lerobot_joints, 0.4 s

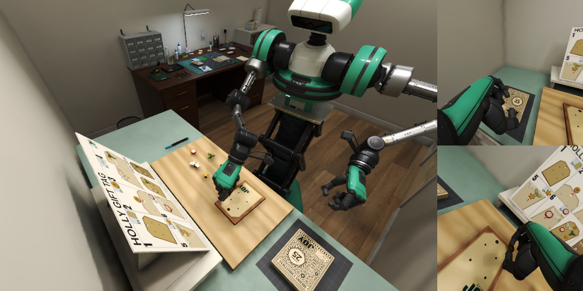R joints 53 1 -48 67 10 -72 42, 622 31 931, 5 -1 -100, 100 5 5, 5, tips 18 32 107, 18 60 108, 7 44 64, -10 42 57, -22 41 52. L joints 24 92 -43 129 11 -39 128, 490 303 1020, 50 -42 -76, -79 -57 -20, 14, tips 17 -26 106, 17 -68 108, 7 -43 74, -10 -40 66, -21 -39 60. Torso joints 323. Base. Camera 953 273 1543, -56 -48 -67, -65 76 0
{"right_j1.pos": 53.3, "right_j2.pos": 0.8, "right_j3.pos": -48.4, "right_j4.pos": 66.8, "right_j5.pos": 9.8, "right_j6.pos": -72.4, "right_j7.pos": 42.3, "right_grip.pos": 5, "right_thumb_x.pos": 17.8, "right_thumb_y.pos": 32.0, "right_thumb_z.pos": 106.5, "right_index_x.pos": 18.0, "right_index_y.pos": 60.1, "right_index_z.pos": 108.1, "right_middle_x.pos": 6.8, "right_middle_y.pos": 44.2, "right_middle_z.pos": 64.3, "right_ring_x.pos": -10.5, "right_ring_y.pos": 41.8, "right_ring_z.pos": 57.1, "right_little_x.pos": -21.8, "right_little_y.pos": 41.5, "right_little_z.pos": 52.0, "left_j1.pos": 23.7, "left_j2.pos": 92.0, "left_j3.pos": -42.5, "left_j4.pos": 129.2, "left_j5.pos": 11.2, "left_j6.pos": -38.8, "left_j7.pos": 128.0, "left_grip.pos": 15, "left_thumb_x.pos": 17.0, "left_thumb_y.pos": -26.3, "left_thumb_z.pos": 106.1, "left_index_x.pos": 17.4, "left_index_y.pos": -67.5, "left_index_z.pos": 108.2, "left_middle_x.pos": 6.5, "left_middle_y.pos": -43.3, "left_middle_z.pos": 74.0, "left_ring_x.pos": -9.6, "left_ring_y.pos": -39.9, "left_ring_z.pos": 65.8, "left_little_x.pos": -21.4, "left_little_y.pos": -38.7, "left_little_z.pos": 59.5, "t1.pos": 323.4, "forward.pos": 0.0, "left.pos": 0.0, "turn_left.pos": 0.0}

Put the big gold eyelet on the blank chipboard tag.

{"right_j1.pos": 58.1, "right_j2.pos": -3.3, "right_j3.pos": -51.7, "right_j4.pos": 56.0, "right_j5.pos": 11.5, "right_j6.pos": -66.9, "right_j7.pos": 44.3, "right_grip.pos": 0, "right_thumb_x.pos": 17.4, "right_thumb_y.pos": 33.8, "right_thumb_z.pos": 105.3, "right_index_x.pos": 18.8, "right_index_y.pos": 55.6, "right_index_z.pos": 106.1, "right_middle_x.pos": 6.7, "right_middle_y.pos": 44.2, "right_middle_z.pos": 64.2, "right_ring_x.pos": -10.7, "right_ring_y.pos": 42.0, "right_ring_z.pos": 57.0, "right_little_x.pos": -21.1, "right_little_y.pos": 40.6, "right_little_z.pos": 52.5, "left_j1.pos": 23.7, "left_j2.pos": 92.1, "left_j3.pos": -42.5, "left_j4.pos": 129.2, "left_j5.pos": 11.1, "left_j6.pos": -38.7, "left_j7.pos": 128.1, "left_grip.pos": 15, "left_thumb_x.pos": 16.7, "left_thumb_y.pos": -25.5, "left_thumb_z.pos": 106.7, "left_index_x.pos": 17.4, "left_index_y.pos": -67.5, "left_index_z.pos": 108.2, "left_middle_x.pos": 6.5, "left_middle_y.pos": -43.3, "left_middle_z.pos": 74.1, "left_ring_x.pos": -9.7, "left_ring_y.pos": -39.8, "left_ring_z.pos": 65.7, "left_little_x.pos": -21.4, "left_little_y.pos": -38.5, "left_little_z.pos": 59.6, "t1.pos": 323.7, "forward.pos": -0.1, "left.pos": 0.0, "turn_left.pos": 0.0}
